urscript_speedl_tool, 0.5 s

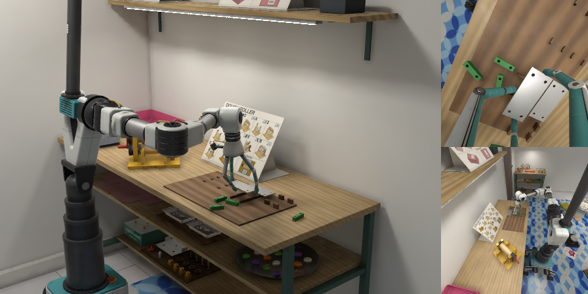R 53 805 2055, 6 100 4, 79 -7 61, 96, tips 0 -1 197, 70 39 200, -72 40 200. Base. Camera 1663, 0 29 96, 100 1 0

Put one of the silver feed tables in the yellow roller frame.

speedl(in_tool([0.127, 0.005, -0.074, 0.00, 0.02, -0.17]), a=5)
rq_move(136)
set_thumb([0.000, 0.000, 0.000])
set_index([0.000, 0.000, 0.000])
set_middle([0.000, 0.000, 0.000])
set_base([0.000, 0.000, 0.000])
